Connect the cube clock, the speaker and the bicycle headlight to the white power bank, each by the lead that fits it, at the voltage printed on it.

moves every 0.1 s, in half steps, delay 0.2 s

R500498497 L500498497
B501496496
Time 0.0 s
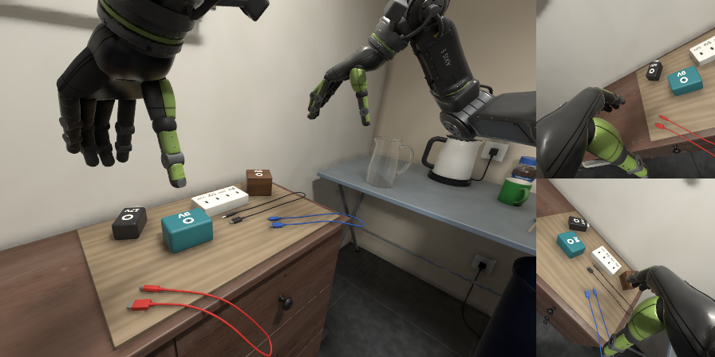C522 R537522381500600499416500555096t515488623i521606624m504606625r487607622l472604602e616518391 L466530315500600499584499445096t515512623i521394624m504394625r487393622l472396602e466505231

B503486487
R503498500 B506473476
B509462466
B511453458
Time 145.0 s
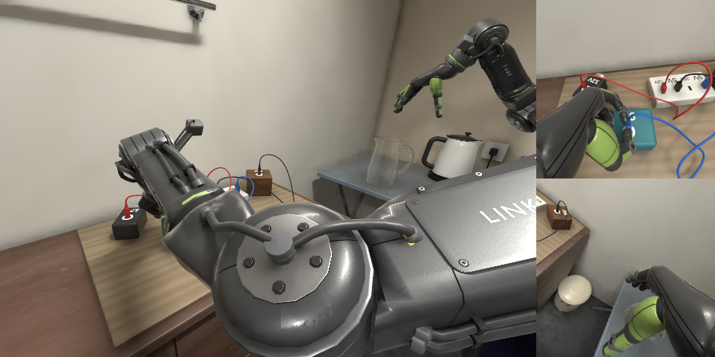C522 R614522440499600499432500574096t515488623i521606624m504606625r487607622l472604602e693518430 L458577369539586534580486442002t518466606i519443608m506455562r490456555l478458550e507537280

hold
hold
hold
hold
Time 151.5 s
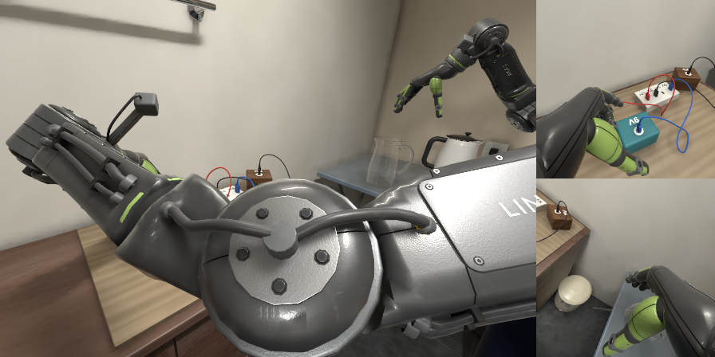C522 R614522440499600499432500574096t515488623i521606624m504606625r487607622l472604602e693518430 L454557353547581536554506416071t516512623i515395624m506456574r490460566l478461560e506531275

L507430434
L506436439
L504450454
L505466471
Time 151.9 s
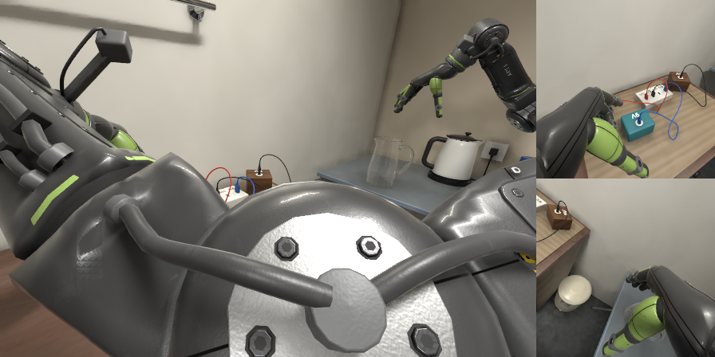C522 R614522440500600499432500574096t515488623i521606624m504606625r487607622l472604602e693518430 L455542339547581536554506416071t515512623i515395624m506456574r490460566l478461560e506526264

L505484486
hold
hold
hold
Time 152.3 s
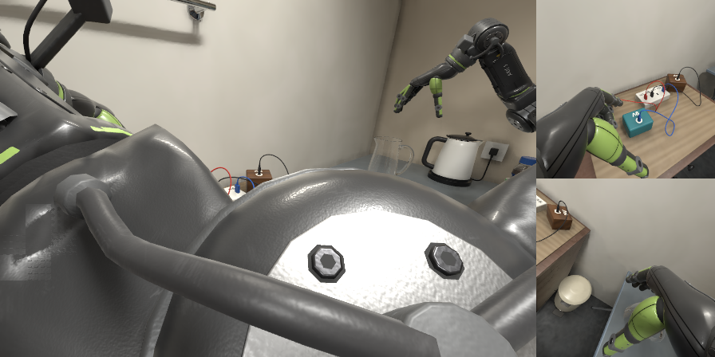C522 R614522440500600499432500574096t515488623i521606624m504606625r487607622l472604602e693518430 L456538335547580536553506416071t515512623i515395624m506456574r490460566l478461560e507524262

hold
hold
hold
hold
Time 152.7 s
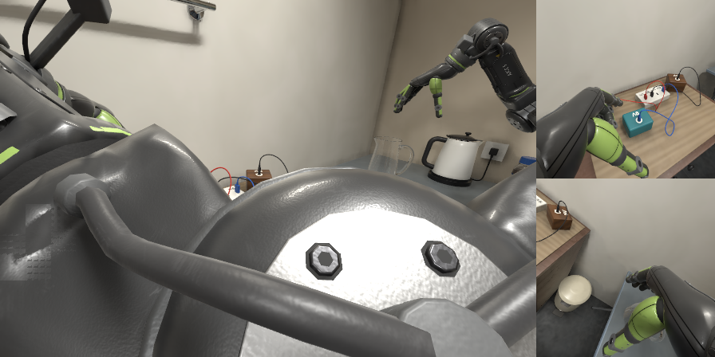C522 R614522440500600499432500574096t515488623i521606624m504606625r487607622l472604602e693518430 L456538335547580536553506416071t515512623i515395624m506456574r490460566l478461560e507524262

hold
hold
hold
hold
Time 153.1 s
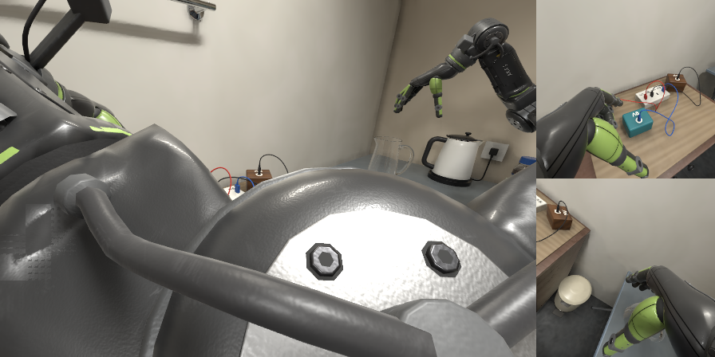C522 R614522440500600499432500574096t515488623i521606624m504606625r487607622l472604602e693518430 L456538335547580536553506416071t515512623i515395624m506456574r490460566l478461560e507524262

done
